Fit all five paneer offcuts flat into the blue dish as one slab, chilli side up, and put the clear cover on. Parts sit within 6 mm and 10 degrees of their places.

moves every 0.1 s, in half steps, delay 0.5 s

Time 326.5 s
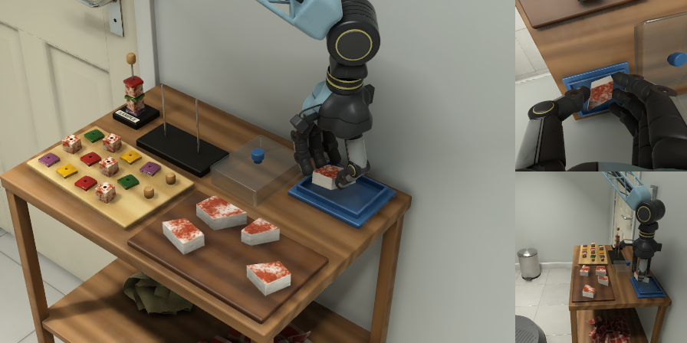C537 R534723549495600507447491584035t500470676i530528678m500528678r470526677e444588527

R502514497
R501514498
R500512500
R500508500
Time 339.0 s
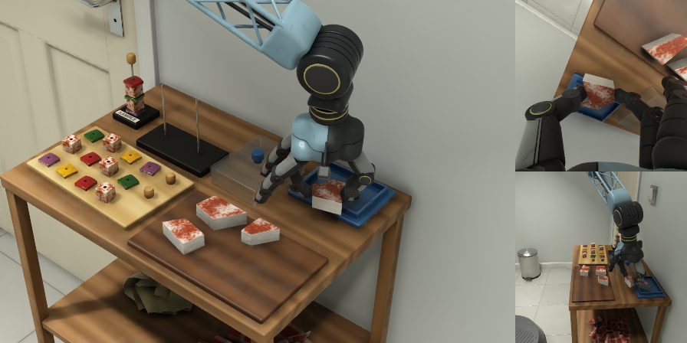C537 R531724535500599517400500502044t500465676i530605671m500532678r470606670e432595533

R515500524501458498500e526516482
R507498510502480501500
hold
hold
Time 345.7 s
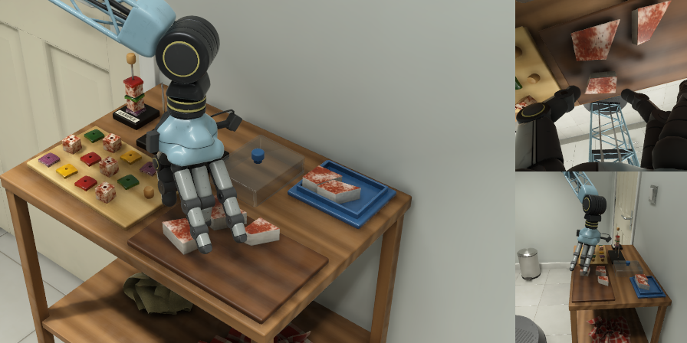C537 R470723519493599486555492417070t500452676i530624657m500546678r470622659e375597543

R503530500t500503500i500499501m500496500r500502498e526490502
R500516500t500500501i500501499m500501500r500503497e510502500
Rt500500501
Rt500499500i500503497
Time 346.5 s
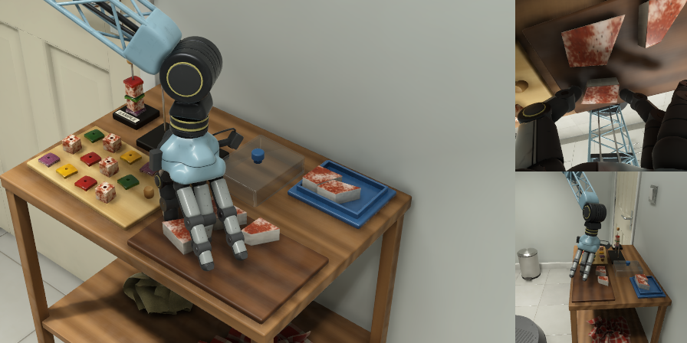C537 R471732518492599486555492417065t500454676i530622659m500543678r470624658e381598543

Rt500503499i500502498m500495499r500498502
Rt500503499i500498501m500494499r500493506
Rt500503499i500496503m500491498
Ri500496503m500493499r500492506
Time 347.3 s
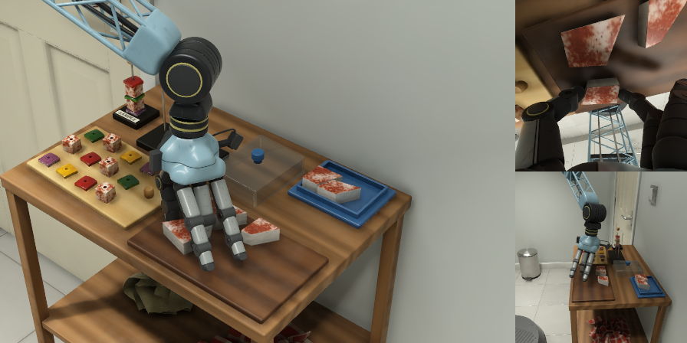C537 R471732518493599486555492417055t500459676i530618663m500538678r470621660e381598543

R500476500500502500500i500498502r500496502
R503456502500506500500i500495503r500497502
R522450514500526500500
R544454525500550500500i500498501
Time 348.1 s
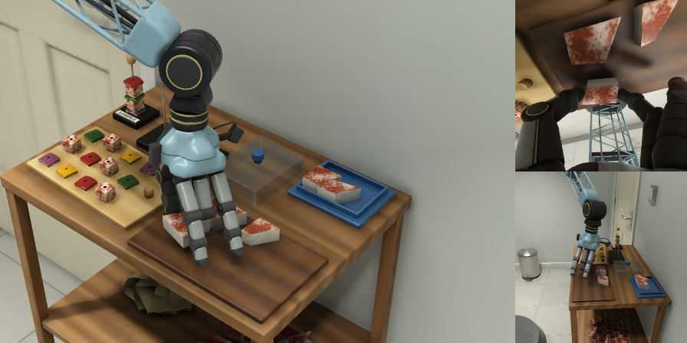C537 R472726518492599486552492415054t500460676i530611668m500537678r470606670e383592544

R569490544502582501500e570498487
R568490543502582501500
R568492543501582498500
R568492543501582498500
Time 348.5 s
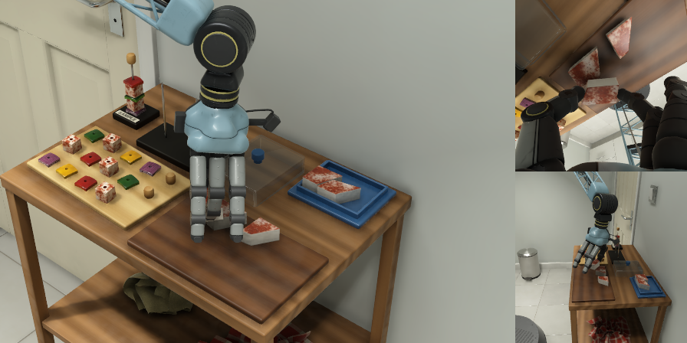C537 R484720526486599491503492400054t500460676i530606670m500537678r470605671e398589543

R566494542503580500500
R563496542503578500500e546502485
R563498542503578500500e538508486
R562502541501578498500
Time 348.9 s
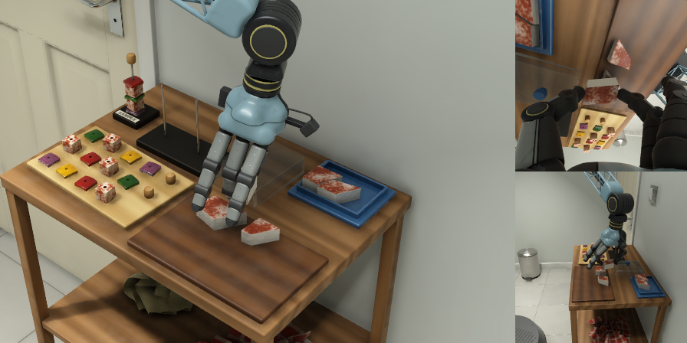C537 R498718536483599500446491416054t500460676i530605671m500537678r470605671e413588540

R562504541501578498500
R560506540503576500500
R558510539503572500500
R557516538501570498500
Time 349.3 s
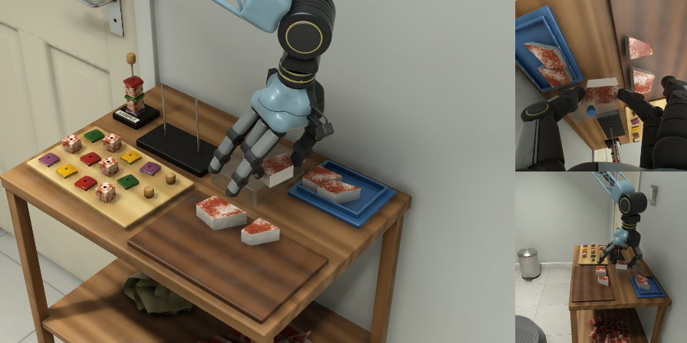C537 R512717546487599509409491460054t500460676i530605671m500537678r470605671e423589537

R549522534501564498500
R541526528501552498500
R529522522501538498500
R516514509
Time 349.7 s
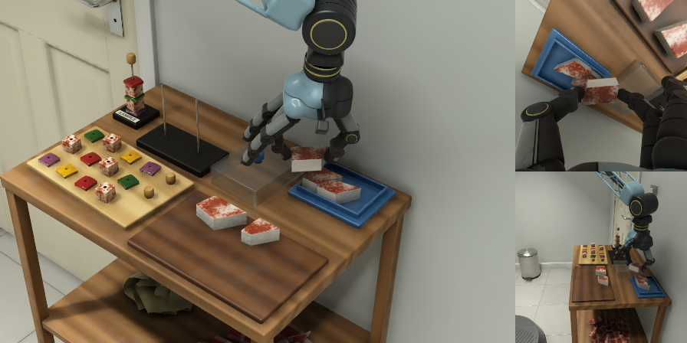C537 R526718554494599515402491516054t500460676i530605671m500537678r470605671e431592533

hold
R498500499501500498500
hold
R502500501
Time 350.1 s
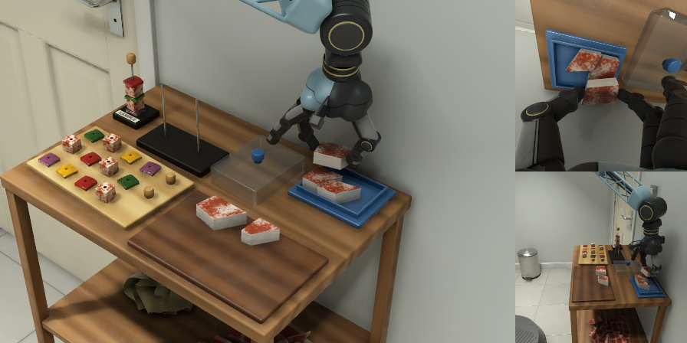C537 R536723561501599515417492555054t500460676i530605671m500537678r470605671e437598530

R505502506502502501500
R504506508
R502510504
R502512501
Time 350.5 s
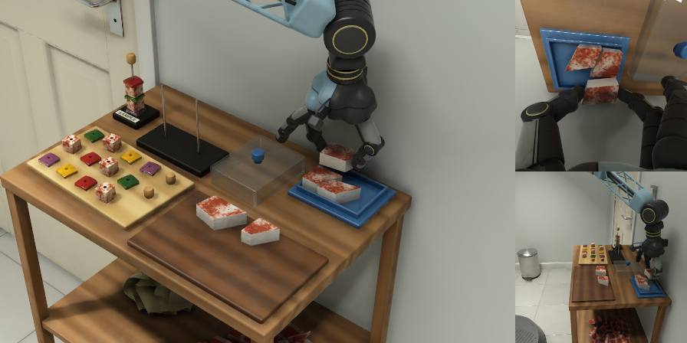C537 R537724562502599516420492559054t500460676i530605671m500537678r470605671e437599530

R500512500
R500512497502502501500
R498506496502504501500
R495502494500506500500
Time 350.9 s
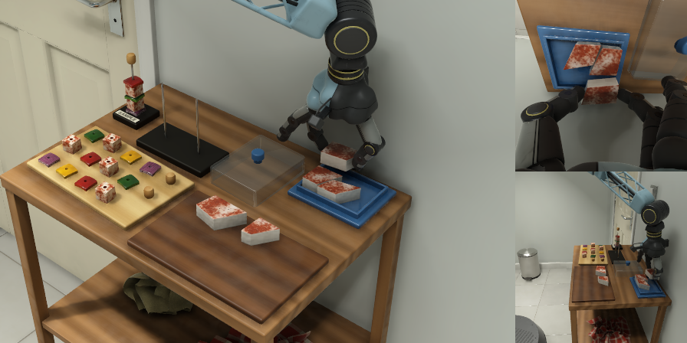C537 R538725563502599516421491560054t500460676i530605671m500537678r470605671e438600529

R492500494500506500500
R494502495
R498504496500502503500
R500508497502502504500
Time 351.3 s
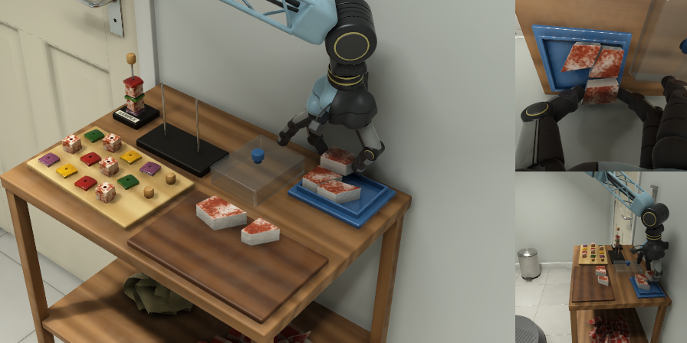C537 R538728563501599517421491561054t500460676i530605671m500537678r470605671e439601528

R501510498
R502512501505500504500
R500512503504500505500
R500510500
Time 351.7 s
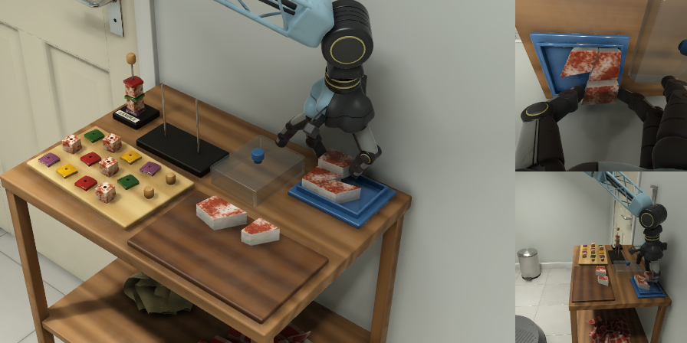C537 R536728562502599517423491563054t500460676i530605671m500537678r470605671e438601528

R501506498502500501500
hold
hold
hold
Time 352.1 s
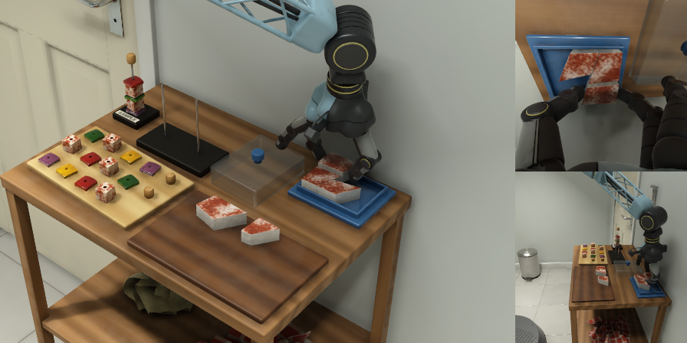C537 R537731562499598519424487564054t500460676i530605671m500537678r470605671e441603526

Rt500502500m500496500
Rt500501500m500499500
Rt500499500m500501500
hold
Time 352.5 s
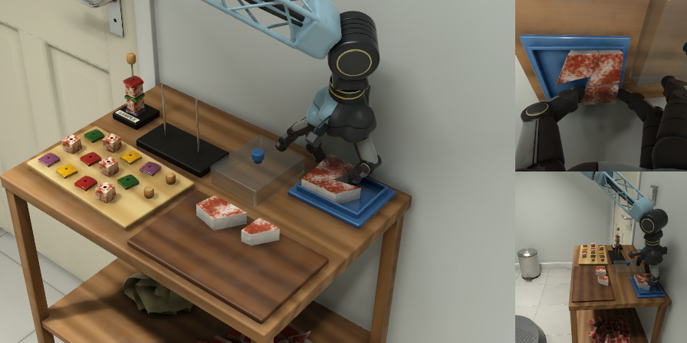C537 R537732562498598520424486564054t500460676i530605671m500537678r470605671e442603526

Rt500499500m500501500
Rt500498500m500501500
Rt500496500m500504500
Rm500503500
Ri500505497m500503500r500505497
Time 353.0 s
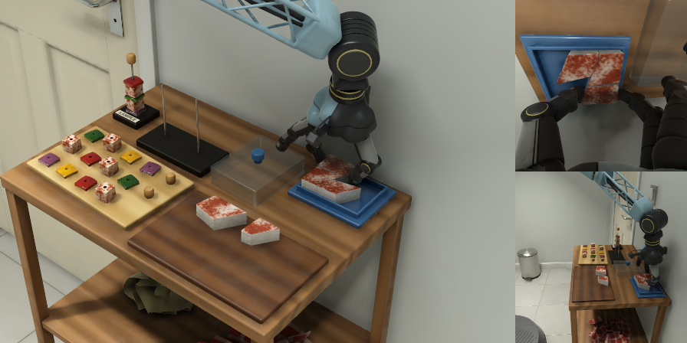C537 R537732562498598520424486564057t500459676i530605671m500539678r470605671e442603526

Ri500512492r500512492
Ri500514491r500515490
Ri500512491r500513490
Ri500509493r500509493
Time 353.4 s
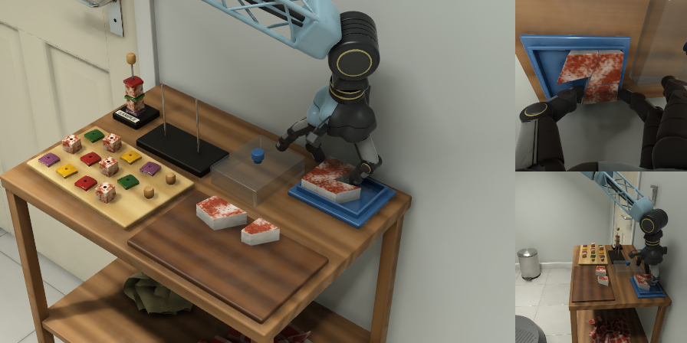C537 R537732562498598520424486564062t500456676i530605671m500541678r470605671e442603526

hold
Ri500504497r500503497
R498492499500502500500t500503500i500502498m500497500r500501499
R498470499t500502500i500500499e486484512
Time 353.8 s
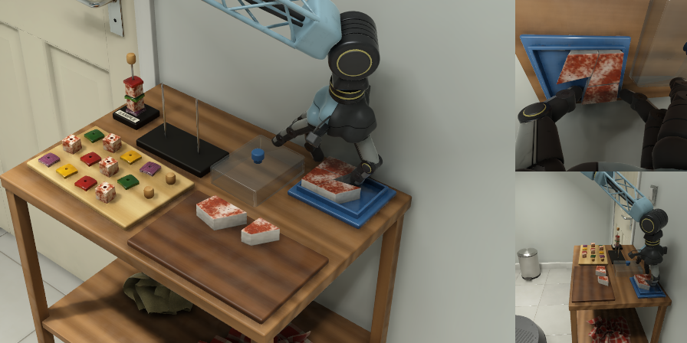C537 R537732562498598520424486564064t500455676i530619662m500543678r470619662e442603526

R488454489498514499500t500504500i500497503m500494499r500495504
R469458464494540501500t500502500i500502498m500498500r500500499
R448472443493564502500t500502500m500497500r500500499
R439486432490578503500m500501500r500504497
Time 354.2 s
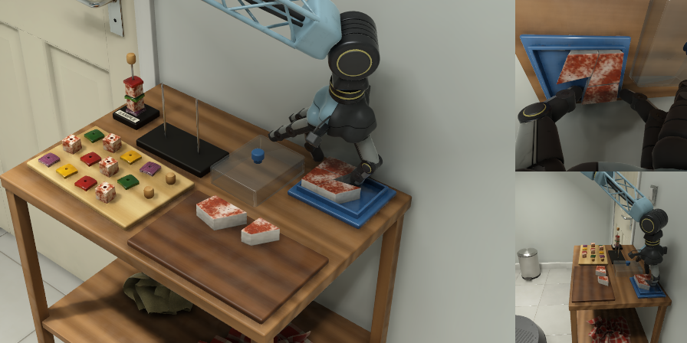C537 R537731562498598520425486564064t500455676i530625657m500542678r470624658e442603526

R435496426489582504500r500502499
R436502425491584506500m500501500r500501500e431484526
R436502425491584508500
R436502425491584508500
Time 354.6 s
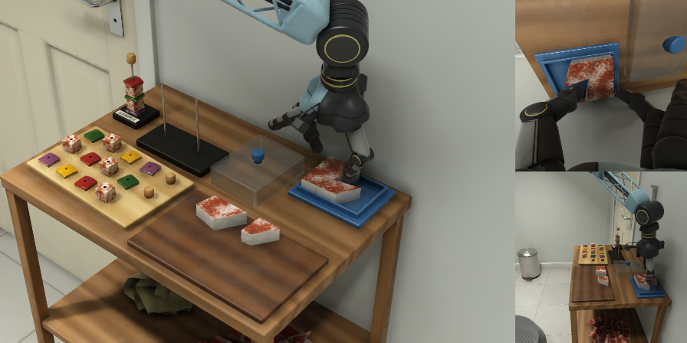C537 R531723555503598517444487582057t500458676i530623659m500538678r470622658e431594533

R436502425493582510500
R438502426494582511500e473482510
R446500432496574512500e486486505
R456500445497560510500
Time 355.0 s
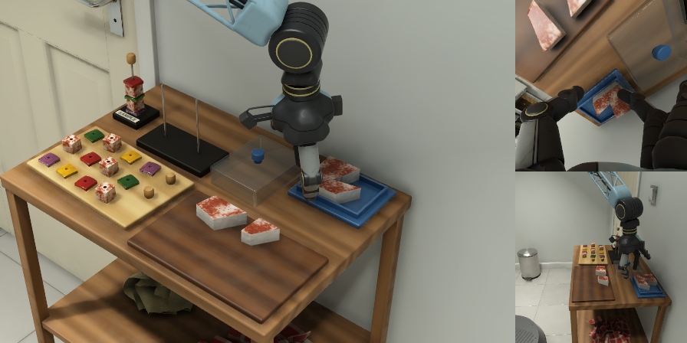C537 R518723540507599508501492600057t500458676i530625657m500539678r470625657e417589539

R470500463498540506500
R484504481498520503500
hold
hold
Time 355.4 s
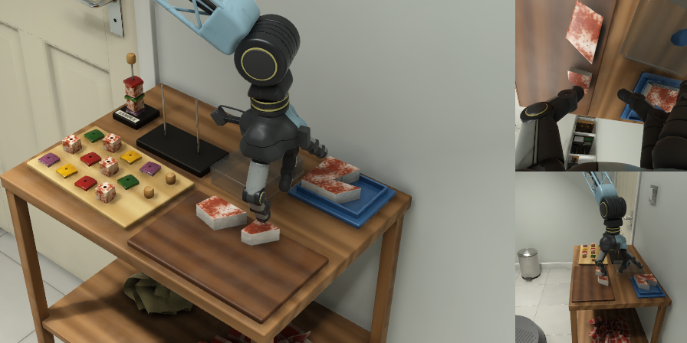C537 R505723524503600501557497582057t500458676i530625657m500539678r470625657e411585541

hold
R502520497500502500500t500502500m500498500
R504540495500504500500t500503500i500498502m500496500r500499501
R502544497t500501500i500500501m500499500r500499500
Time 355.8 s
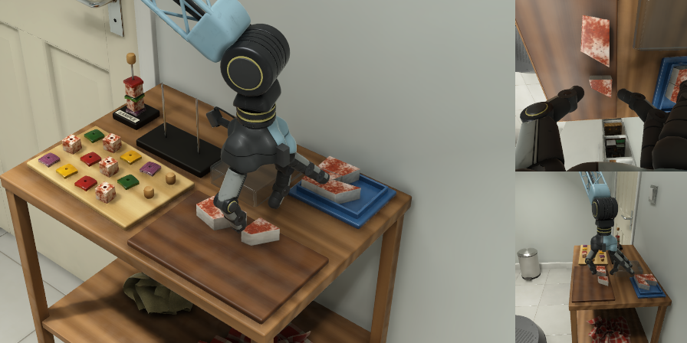C537 R501723520500600500571500570057t500458676i530625657m500539678r470625657e411583541

R501532498t500502500m500498500
R500518500t500501500m500501500r500501499
R500506500r500505496
Ri500501498r500505496
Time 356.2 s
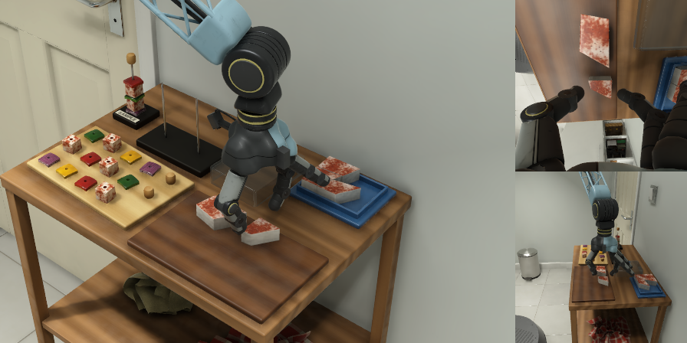C537 R501727519500600500572500569055t500459676i530625657m500538678r470625657e412586541

Rt500502500m500498500
Rt500505500i500502498m500495500
Rt500508500m500491500
Rt500511500m500489500
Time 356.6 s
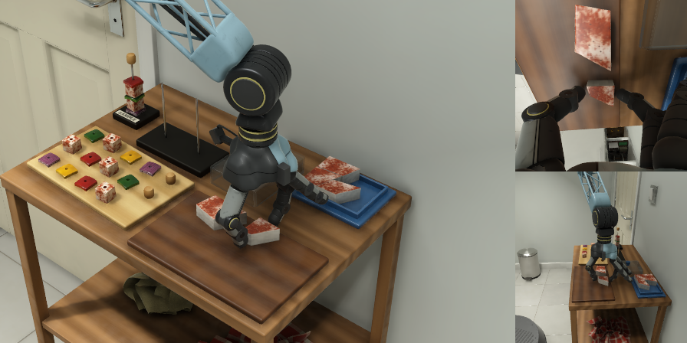C537 R501732519500600500573500569053t500461676i530623658m500537678r470622660e414589540

Rt500503499i500503497m500496499r500500499
Rt500503499i500499501m500495499r500497503
Ri500496503m500495498r500495504
Rt500506499i500496504m500493498r500495504
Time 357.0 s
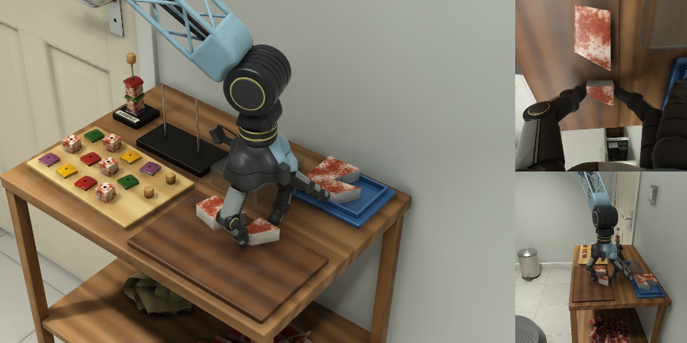C537 R501732519500600500573500569045t500464676i530621660m500533678r470623658e414589540

Ri500496503r500496503
Ri500495504m500493499r500494504
Ri500497502r500494504
R500496500t500504499r500494504
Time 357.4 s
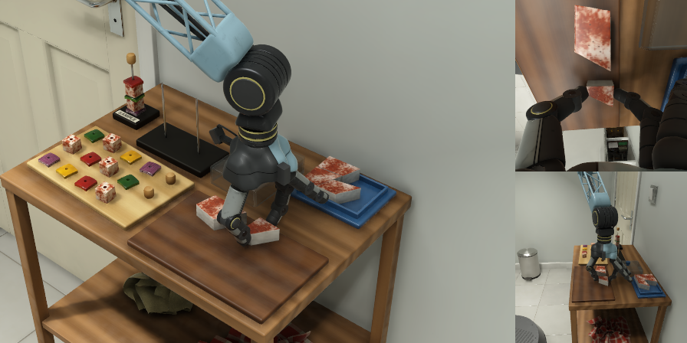C537 R501732519500600500573500569041t500467676i530619662m500531678r470620662e414589540

R500476500i500501499r500494504e489488504
R503458500500494500500e488474506
R512452507500470500500e495474504
R526460515500444500500r500497501e506488499
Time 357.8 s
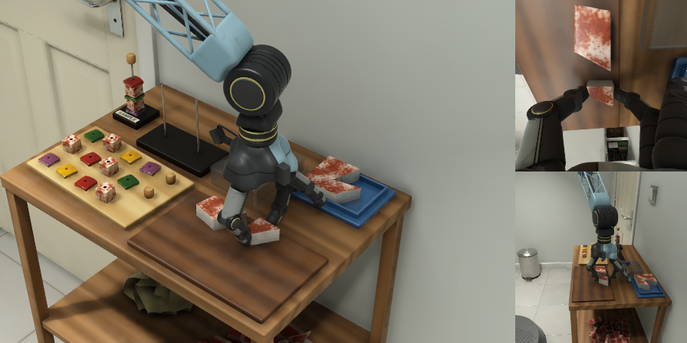C537 R501732519500600500573500569039t500468676i530613667m500530678r470613666e414589540

R537480518499426502500e516506495
R538496519499420502500e520516493
R540502520498418499500
R539500522500416497500
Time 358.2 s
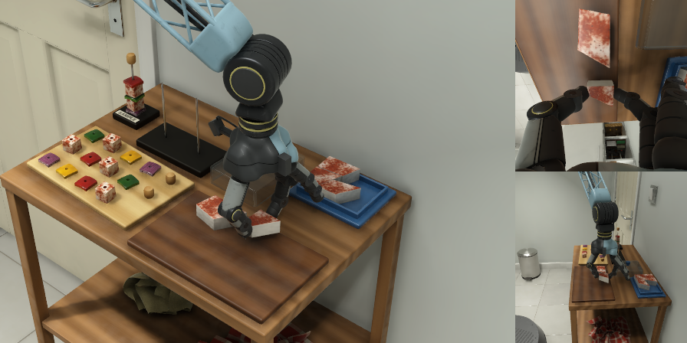C537 R502725520501600500566500575039t500468676i530610669m500530678r470607670e412585541

R539500522501416498500
R540502520500418500500e526518489
R540502520498418499500e522522491
R539502522500416497500e524518491
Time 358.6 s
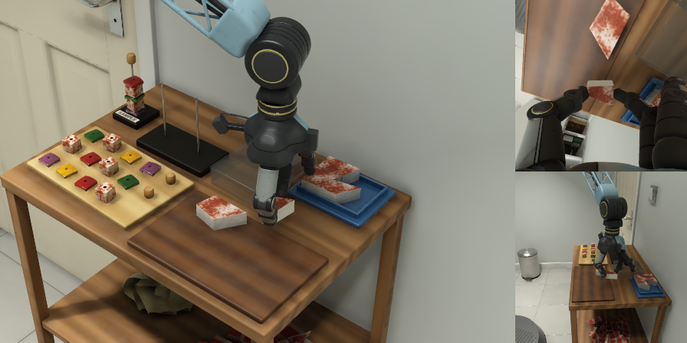C537 R510722524500600500515500599039t500468676i530610669m500530678r470605671e416587540

R540500520501416498500e528514489
R540498520501416498500
R538502519500416500500
R539502522498416499500
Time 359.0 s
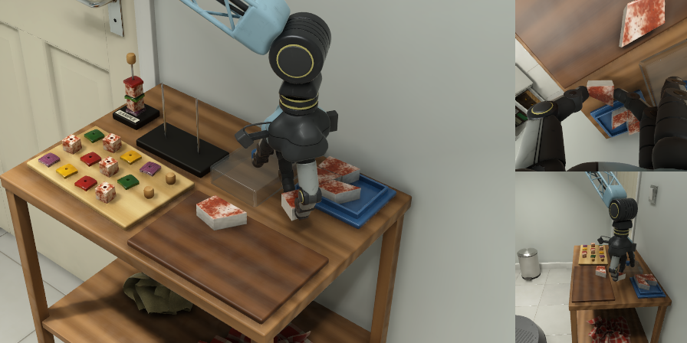C537 R518723528500600500455500589039t500468676i530610669m500530678r470605671e421591538

R539502522500418497500
R540500520501418498500
R540500520501416498500
R540500520500416500500
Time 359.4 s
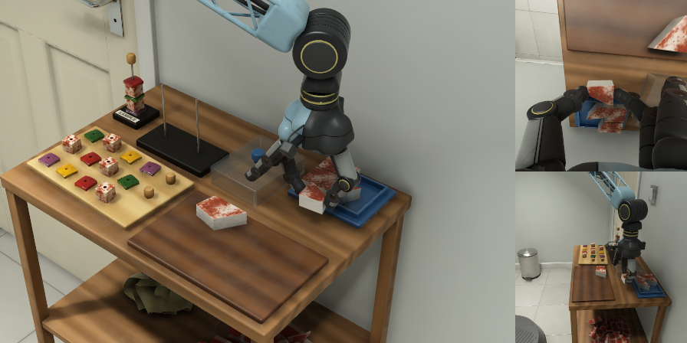C537 R527723533500600500411500546039t500468676i530610669m500530678r470605671e428594535

R537502520500418500500e531518478
R536500519500422497500
R528500516501436498500
R522500511501454498500
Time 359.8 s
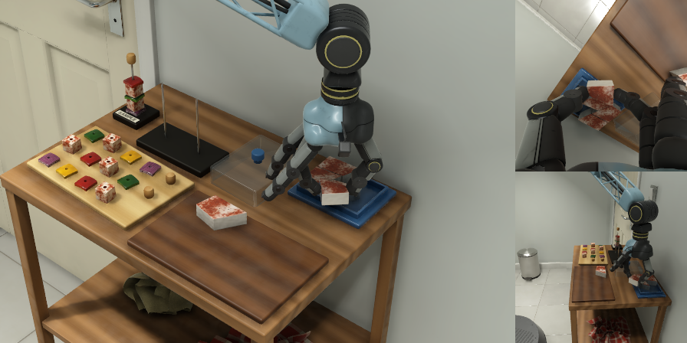C537 R535723537500600500401500486039t500468676i530610669m500530678r470605671e435596531

R512500504501476498500
R504500501
hold
R499500502500500500500
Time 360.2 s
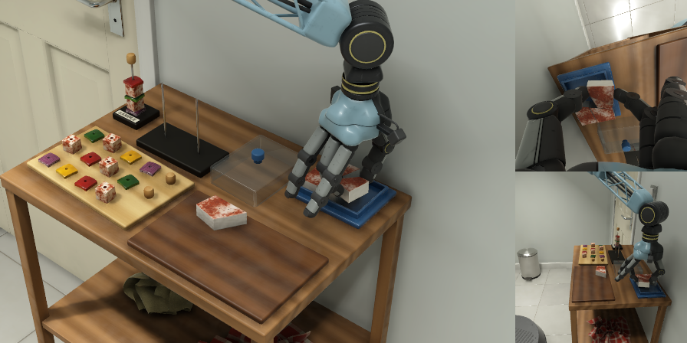C537 R543724541500600500423500436039t500468676i530610669m500530678r470605671e441599527

hold
hold
R498500499
R498504499497498500500
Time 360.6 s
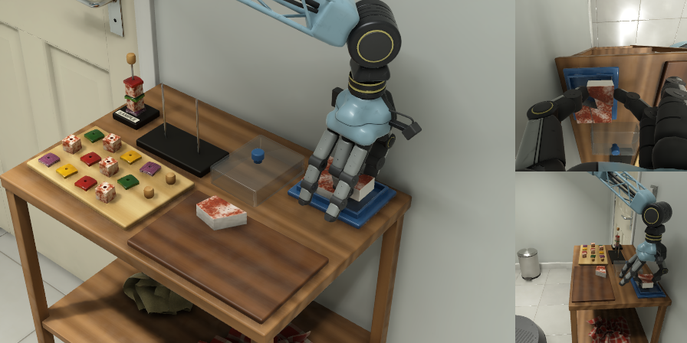C537 R544724542501600500431501428039t500468676i530610669m500530678r470605671e443600526

R500512500
R500516500
R499518502
R496518505
R498518503
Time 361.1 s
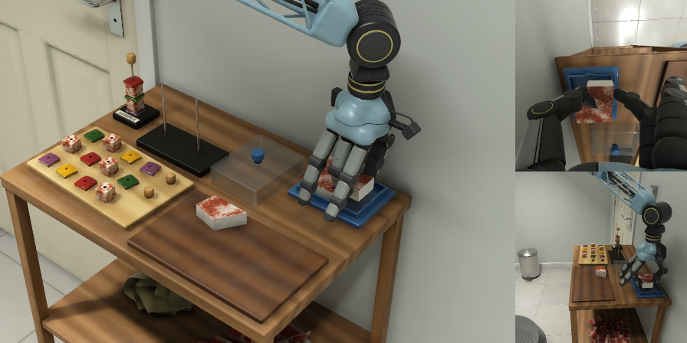C537 R544724542500600500431500428039t500468676i530610669m500530678r470605671e443600526

R500516500
R501516498
R500514497
R500508497
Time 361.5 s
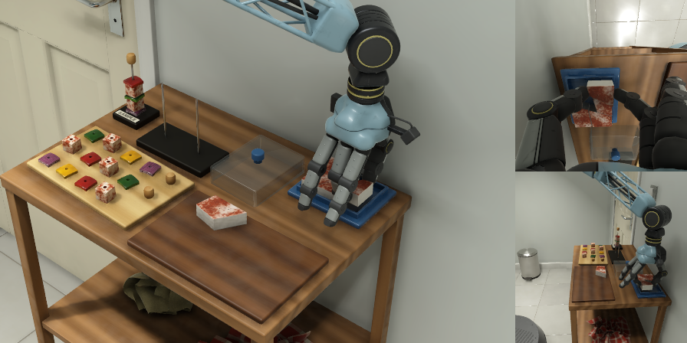C537 R544728543500600499431499427039t500468676i530610669m500530678r470605671e443603525

hold
hold
R500500500
R500500500
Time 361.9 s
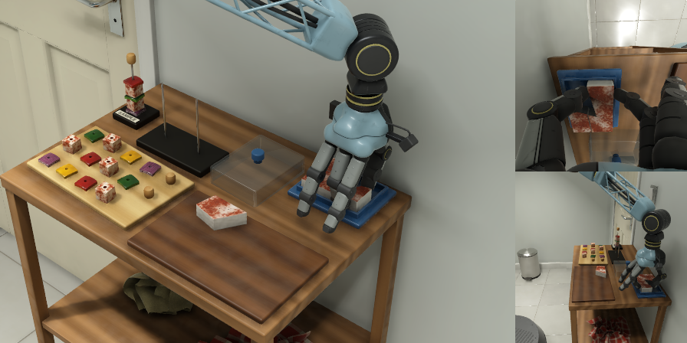C537 R544732542500600499431499427039t500468676i530610669m500530678r470605671e444605524

Rt500502500i500502499m500496499
Rt500499500i500501500m500499500
Rm500501500
hold
Rt500499500m500501500
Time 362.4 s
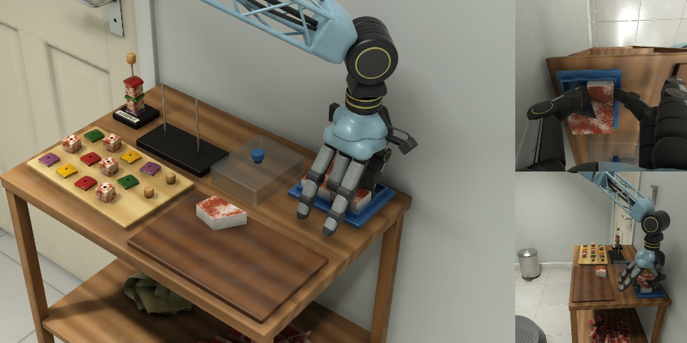C537 R544732542500600499431499427039t500468676i530610669m500530678r470605671e444606524

Rm500501500
Rt500495500m500505500
hold
Rt500497500i500502498m500503500r500502499
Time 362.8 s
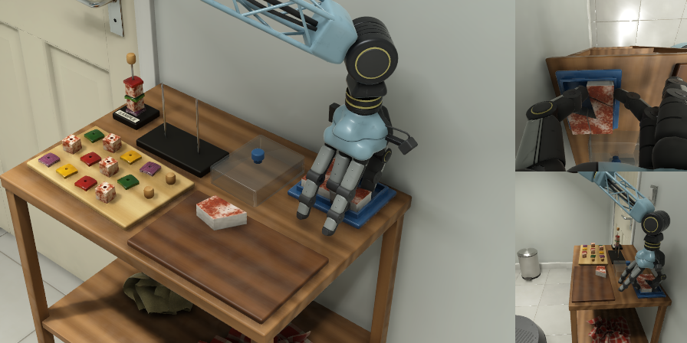C537 R544732542500600499431499427043t500466676i530610669m500532678r470605671e444606524

Ri500508494r500511493
Ri500511492r500512492
Ri500510492r500512491
Ri500506495r500510493
Ri500507494r500507495
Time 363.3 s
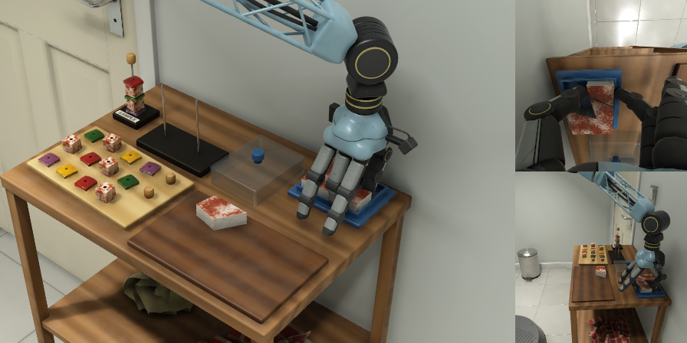C537 R544732542500600499431499427051t500462676i530610669m500536679r470605670e444606524

Rr500505496
R498488499t500497500m500503500
R498468499500498500500t500493500i500502498m500506500r500503497
R478456496500484500500t500490500m500509500
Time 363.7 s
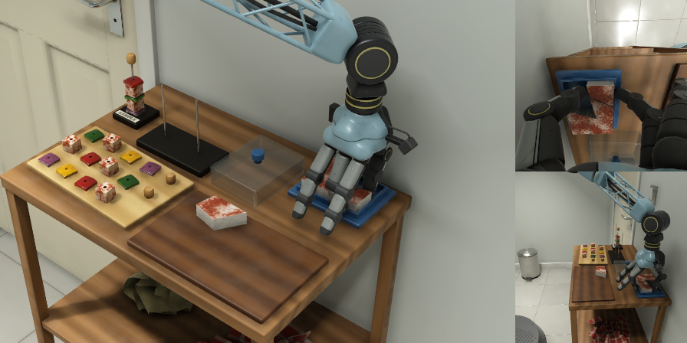C537 R544732542500600499431499427051t500462676i530618662m500536679r470619661e444606524

R444460491499462504500t500490500m500509500
R415474487500444507500
R404488485498434509500
R398498483497430508500
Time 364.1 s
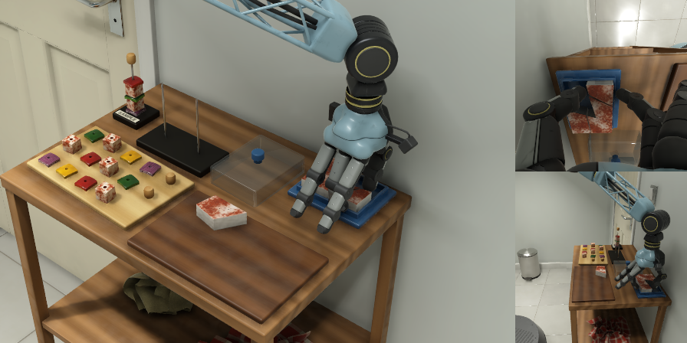C537 R544729542500600499432500427055t500460676i530624658m500538679r470621660e443603525

R395502484496428509500
R393500483496428509500e420480530
R392502481493428510500
R393502483492428507500
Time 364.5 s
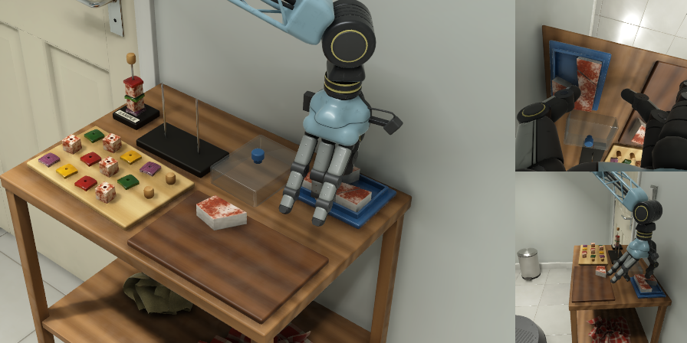C537 R528723540497600499462498407072t500451676i530625657m500547679r470622659e432593533

R396502485492430507500
R406500485492436507500
R426500489492450504500
R450500493495468504500
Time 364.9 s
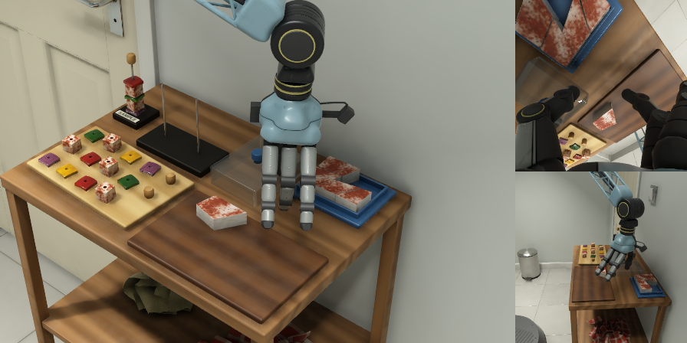C537 R506723536493600494514495401073t500451676i530625657m500547678r470622659e415589540

R478502496496486502500
R497500498499496502500
hold
hold
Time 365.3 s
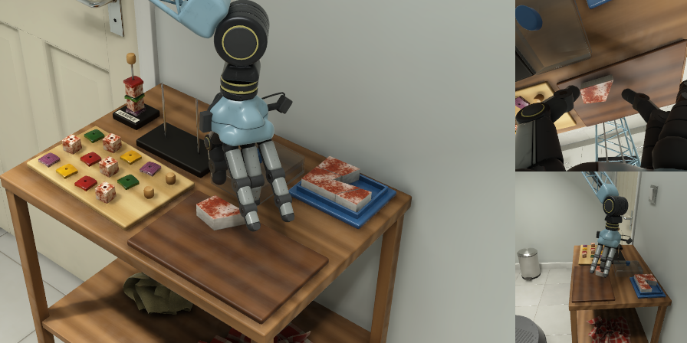C537 R487723533494599487557493418073t500451676i530625657m500547678r470622659e398585544

R498520499t500501500m500498500r500502498
R500538497t500504499i500496503m500494499r500500499e500534497
R500542497t500501500i500499500m500499500r500502498e505536496
R500530500t500503500i500499500m500496500
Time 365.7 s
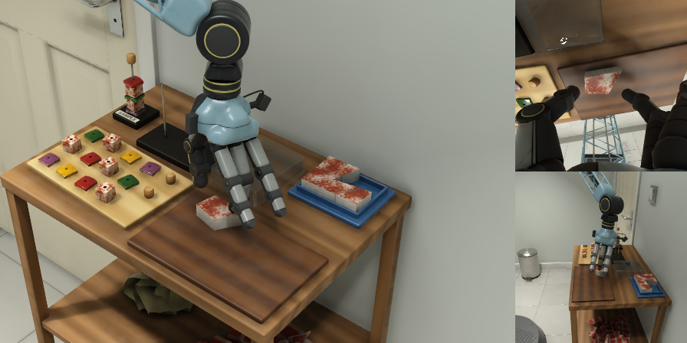C537 R484723532494599485562492422073t500451676i530625657m500547678r470622659e396584544

R500516500t500500501i500503498m500502500
R501506498t500500501i500502499r500505496
Rt500499500r500505496
Rt500502500m500498500r500503497
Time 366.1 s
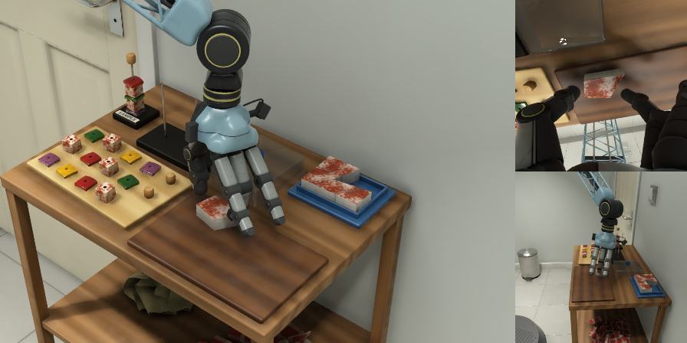C537 R484729532494599485562492422068t500453676i530622659m500543678r470620661e396590543

Rt500506499m500493500
Rt500509500m500490500r500501499
R500500500t500507500m500495500
Rt500504499i500497502m500495499r500502498
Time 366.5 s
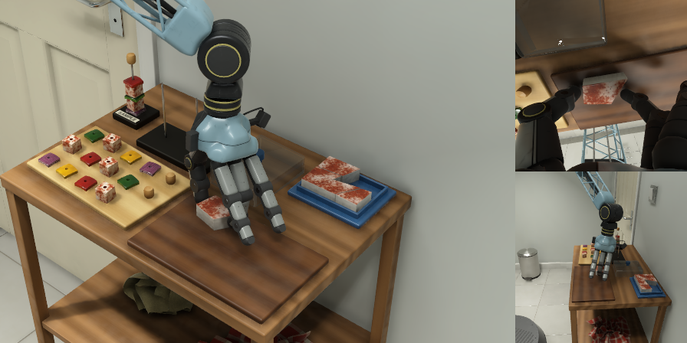C537 R484732532494599485562492422069t500453676i530625657m500545678r470624658e397591543

Rt500503499i500494506m500495499r500498502
Rt500504499i500493506m500492498r500495504
Ri500492506m500493499r500495504
Ri500492506r500496503
